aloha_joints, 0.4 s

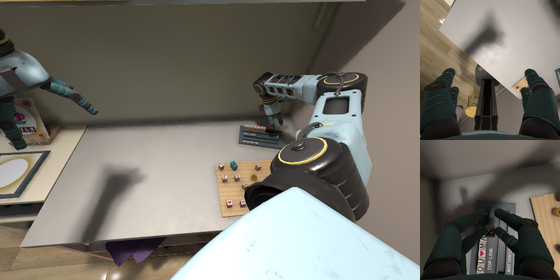R joints 45 88 -71 67 75 -81 -143, 268 -709 912, -37 -28 -88, -61 79 0, 13, tips 19 -14 131, 19 15 131, -19 16 131, -19 -16 131. L joints 122 -4 -106 48 -54 98 -39, 514 -31 1225, 0 0 -100, 0 -100 0, 112, tips 19 66 131, 19 -66 131, -19 -66 131, -19 66 131. Torso joints 762. Base. Camera 106 -61 1459, 44 -48 -76, -74 -68 0
[2.127, -0.075, -1.853, 0.846, -0.950, 1.713, -0.684, 1.00, 0.019, 0.066, 0.131, 0.019, -0.066, 0.131, -0.019, -0.066, 0.131, -0.019, 0.066, 0.131, 0.789, 1.531, -1.243, 1.166, 1.306, -1.414, -2.504, 0.12, 0.019, -0.014, 0.131, 0.019, 0.015, 0.131, -0.019, 0.016, 0.131, -0.019, -0.016, 0.131, 0.762, 0.000, 0.000, 0.000]

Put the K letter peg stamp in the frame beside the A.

[2.128, -0.074, -1.853, 0.849, -0.949, 1.714, -0.683, 1.00, 0.019, 0.066, 0.131, 0.019, -0.066, 0.131, -0.019, -0.066, 0.131, -0.019, 0.066, 0.131, 0.813, 1.411, -1.216, 0.985, 1.273, -1.452, -2.498, 0.12, 0.019, -0.015, 0.131, 0.019, 0.014, 0.131, -0.019, 0.012, 0.129, -0.019, -0.012, 0.130, 0.762, 0.000, 0.000, 0.000]
